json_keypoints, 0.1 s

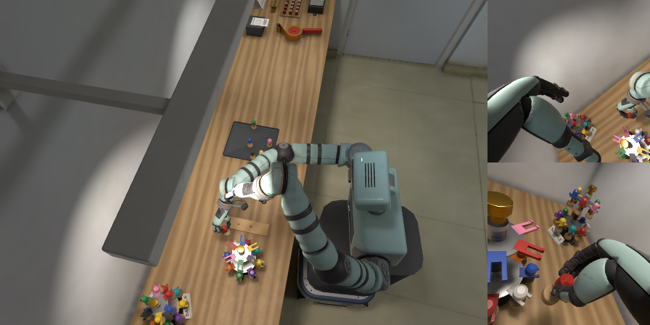R 601 72 215, -21 19 -96, 70 72 -1, 14, tips 13 25 104, 18 50 105, 3 53 105. L 487 113 641, 0 0 -100, -100 0 0, 81, tips 13 10 103, 18 -89 104, 3 -90 105. Base. Camera 405 470 1498, 11 -49 -87, -99 -11 -6
{"right": {"points": [627.1, 48.7, 330.0, 589.5, 59.5, 215.3, 613.3, 84.1, 214.9], "thumb": [13.1, 24.9, 103.9], "index": [18.2, 50.1, 104.9], "middle": [3.4, 53.3, 104.9]}, "left": {"points": [486.7, 112.5, 760.6, 436.5, 112.5, 640.6, 537.1, 112.6, 640.6], "thumb": [12.7, 10.3, 103.3], "index": [17.8, -89.0, 104.3], "middle": [3.4, -89.5, 105.2]}, "base": [0.0, 0.0, 0.000]}

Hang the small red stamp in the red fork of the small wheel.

{"right": {"points": [624.0, 88.6, 336.2, 590.4, 103.1, 221.5, 603.3, 118.4, 221.4], "thumb": [14.0, 34.4, 101.1], "index": [17.6, 44.5, 103.1], "middle": [4.1, 49.4, 104.1]}, "left": {"points": [486.6, 113.3, 760.6, 436.3, 113.2, 640.6, 536.9, 113.2, 640.6]}}
